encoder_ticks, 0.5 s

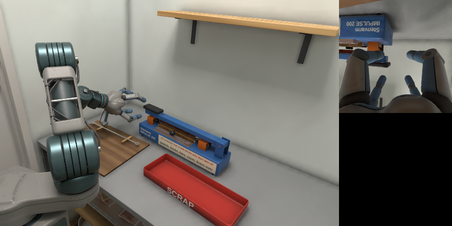R joints 40 -104 34 113 66 1 7, 634 110 138, 91 -22 -35, 40 68 62, 84, tips 0 -52 158, 52 0 157, 0 52 157, -52 0 157. Torso joints 587. Base. Camera -69 -572 587, 74 51 -44, 60 -80 6
2500,868,2439,3338,2800,2057,2126,84,0,-52,158,52,0,157,0,52,157,-52,0,157,587,0,0,2048

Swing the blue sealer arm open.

2519,935,2428,3310,2737,1980,2102,84,0,-51,158,52,0,157,0,52,157,-52,0,157,587,0,0,2048
